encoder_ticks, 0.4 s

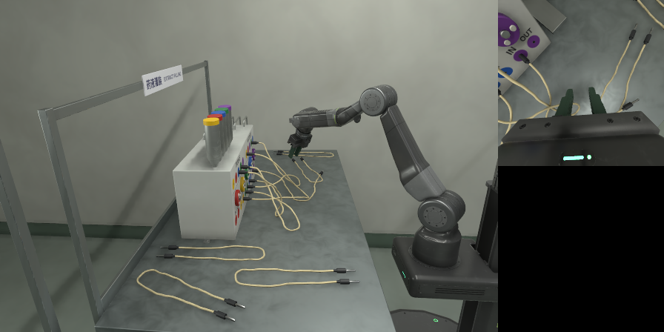R joints 38 43 58 -3 53 7, 562 -490 133, 31 -30 -90, -69 -72 0, 30. Torso joints 341. Base. Camera 547 1106 686, 14 -92 -36, -99 -13 -5
2482,2534,2712,2013,2656,2125,30,341,0,0,2048

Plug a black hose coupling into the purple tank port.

2506,2545,2706,1910,2752,2461,30,341,0,0,2048
